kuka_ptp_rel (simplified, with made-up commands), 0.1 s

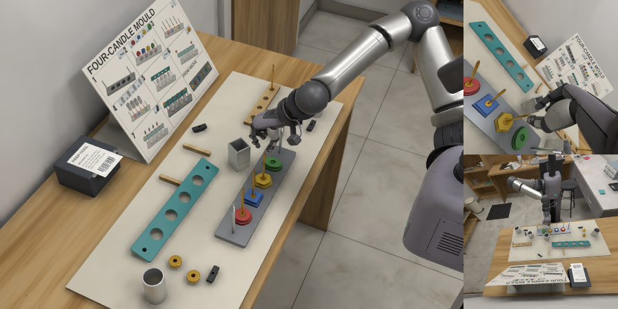R joints 135 42 52 121 -103 -59 81, 485 -77 142, 0 0 -100, 100 -1 0, 7, tips 13 25 105, 13 53 105, 6 37 62, -8 34 55. Torso joints 684. Base. Camera 162 777 1063, 30 -63 -72, -90 -43 0

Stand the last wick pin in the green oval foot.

PTP_REL {A1 0.26, A2 3.05, A3 -0.57, A4 -1.27, A5 0.47, A6 0.12, A7 -4.39}
GRIP(7.9)
